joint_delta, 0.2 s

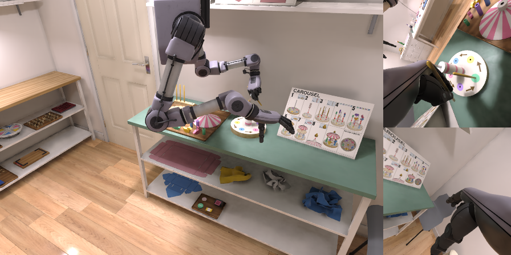R joints -28 9 136 0 -50 -1, 380 -302 307, 36 -12 -92, 93 13 35, 96, tips 15 -12 123, 26 105 124, 5 106 125, -16 106 122, -40 102 103. L joints 4 21 101 53 -98 -118, 426 309 183, 40 0 -92, 48 86 20, 0, tips 15 -39 124, 21 -53 125, 5 -54 125, -12 -43 55, -28 -40 51. Torso joints 730. Base. Camera 90 -1182 885, -4 85 -52, 100 3 -4

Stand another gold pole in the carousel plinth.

R500504500502500503500t500500500i500500500m500500500r500500500 L575416392439463593501t501492497i500505498m500505497r500500500l500500500 B500500500
